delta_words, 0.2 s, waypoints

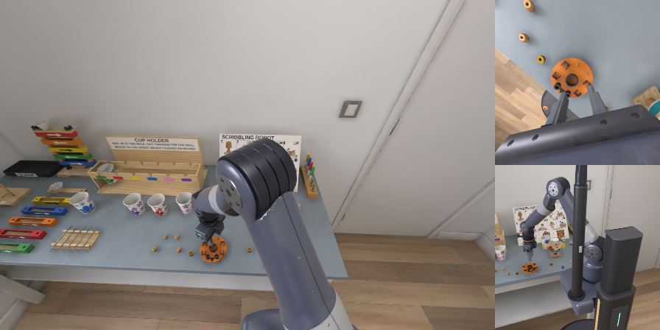R -126 676 370, 1 100 1, 47 -1 88, 38. Base. Camera 1528, 0 65 76, 100 0 0

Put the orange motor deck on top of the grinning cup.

R left 14 down 20 near 7 ccw 1 B500500500
